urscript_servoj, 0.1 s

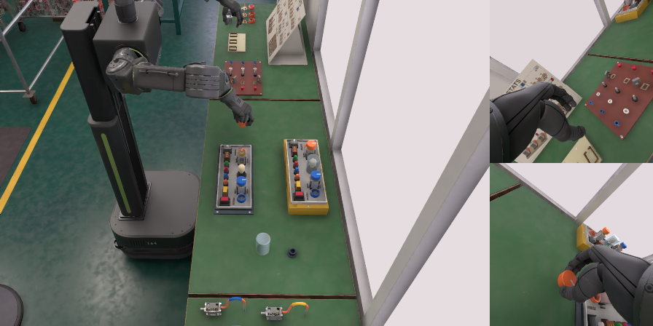R joints 111 32 -132 131 50 -76 129, 443 -136 63, 1 0 -100, 94 -35 1, 25, tips 12 20 104, 20 57 106, 6 59 105, -8 34 50, -18 33 45. L joints 128 102 -113 131 83 -70 17, 393 359 191, 0 0 -100, -97 26 0, 36, tips 13 -15 105, 20 -64 106, 6 -64 105, -9 -34 55, -18 -33 50. Torso joints 723. Base. Camera 448 -1297 1090, 0 68 -74, 100 0 1
servoj([1.9450, 0.5652, -2.2961, 2.2836, 0.8662, -1.3265, 2.2446]) # right
rq_move(177) # right
set_thumb([0.012, 0.020, 0.104]) # right
set_index([0.020, 0.057, 0.106]) # right
set_middle([0.006, 0.059, 0.105]) # right
set_ring([-0.008, 0.034, 0.050]) # right
set_little([-0.018, 0.033, 0.045]) # right
servoj([2.2258, 1.7883, -1.9744, 2.2946, 1.4514, -1.2148, 0.2883]) # left
rq_move(140) # left
set_thumb([0.013, -0.015, 0.105]) # left
set_index([0.020, -0.064, 0.106]) # left
set_middle([0.006, -0.064, 0.105]) # left
set_ring([-0.009, -0.034, 0.055]) # left
set_little([-0.018, -0.033, 0.050]) # left
set_torso([0.723])
set_base([0.000, 0.000, 0.0000])

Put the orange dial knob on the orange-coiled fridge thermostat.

servoj([2.0621, 0.5709, -2.2854, 2.3109, 0.9798, -1.3086, 2.2027]) # right
rq_move(223) # right
set_thumb([0.014, 0.041, 0.099]) # right
set_index([0.018, 0.046, 0.103]) # right
set_middle([0.005, 0.050, 0.102]) # right
set_ring([-0.008, 0.035, 0.048]) # right
set_little([-0.018, 0.034, 0.044]) # right
servoj([2.2255, 1.7875, -1.9748, 2.2946, 1.4506, -1.2141, 0.2891]) # left
rq_move(139) # left
set_thumb([0.012, -0.014, 0.105]) # left
set_base([0.000, 0.000, 0.0001])
